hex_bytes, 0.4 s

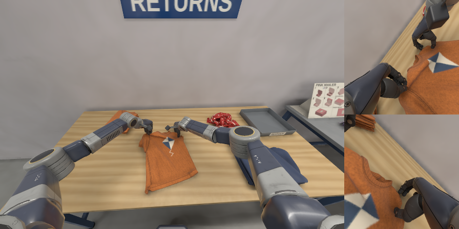R 39 666 566, 0 100 0, -22 0 98, 40, tips 15 19 124, 24 74 125, 6 74 126, -10 40 66, -22 39 60. L -157 603 517, 0 100 0, -43 0 -90, 0, tips 16 -41 125, 25 -50 125, 6 -48 125, -10 -43 56, -22 -42 51. Base. Head 0 40. Camera 1506, 0 65 76, 100 0 0

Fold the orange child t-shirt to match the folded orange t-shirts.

7FE7FC81D80080080095180C7F97FE800800800800800800800800800800800800800800800800800800FFF800800800800800800800800800800800800800800800800800800800800
